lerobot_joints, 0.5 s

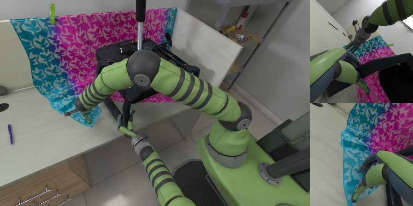R joints 19 50 -31 83 -52 26 99, 575 -713 33, 0 4 -100, 3 -100 -4, 60, tips 15 3 145, 24 78 144, 6 79 144. L joints -28 103 41 69 -48 -35 62, 372 -569 139, -45 -89 0, -89 45 1, 19, tips 14 -13 148, 22 -53 142, 5 -43 141. Torso joints 471. Camera 537 -124 785, -39 -52 -76, -87 49 11
{"right_j1.pos": 18.5, "right_j2.pos": 49.9, "right_j3.pos": -30.9, "right_j4.pos": 82.9, "right_j5.pos": -52.1, "right_j6.pos": 26.1, "right_j7.pos": 98.5, "right_grip.pos": 51, "right_thumb_x.pos": 14.9, "right_thumb_y.pos": 3.2, "right_thumb_z.pos": 145.4, "right_index_x.pos": 23.5, "right_index_y.pos": 77.9, "right_index_z.pos": 144.0, "right_middle_x.pos": 6.2, "right_middle_y.pos": 78.5, "right_middle_z.pos": 143.6, "left_j1.pos": -27.9, "left_j2.pos": 102.9, "left_j3.pos": 40.6, "left_j4.pos": 69.4, "left_j5.pos": -48.1, "left_j6.pos": -34.9, "left_j7.pos": 62.3, "left_grip.pos": 16, "left_thumb_x.pos": 14.4, "left_thumb_y.pos": -13.3, "left_thumb_z.pos": 148.2, "left_index_x.pos": 22.5, "left_index_y.pos": -52.7, "left_index_z.pos": 142.2, "left_middle_x.pos": 5.4, "left_middle_y.pos": -42.9, "left_middle_z.pos": 141.2, "t1.pos": 470.7}

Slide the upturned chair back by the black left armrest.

{"right_j1.pos": 18.6, "right_j2.pos": 50.7, "right_j3.pos": -31.1, "right_j4.pos": 82.6, "right_j5.pos": -52.2, "right_j6.pos": 25.5, "right_j7.pos": 99.0, "right_grip.pos": 51, "right_thumb_x.pos": 15.0, "right_thumb_y.pos": 2.7, "right_thumb_z.pos": 145.2, "right_index_x.pos": 23.5, "right_index_y.pos": 77.9, "right_index_z.pos": 143.9, "right_middle_x.pos": 6.1, "right_middle_y.pos": 78.3, "right_middle_z.pos": 143.5, "left_j1.pos": -27.9, "left_j2.pos": 103.2, "left_j3.pos": 40.8, "left_j4.pos": 68.5, "left_j5.pos": -49.6, "left_j6.pos": -34.7, "left_j7.pos": 63.3, "left_grip.pos": 4, "left_thumb_x.pos": 14.7, "left_thumb_y.pos": -42.1, "left_thumb_z.pos": 147.2, "left_index_x.pos": 19.8, "left_index_y.pos": -36.1, "left_index_z.pos": 135.6, "left_middle_x.pos": 5.4, "left_middle_y.pos": -40.9, "left_middle_z.pos": 140.2, "t1.pos": 470.6}
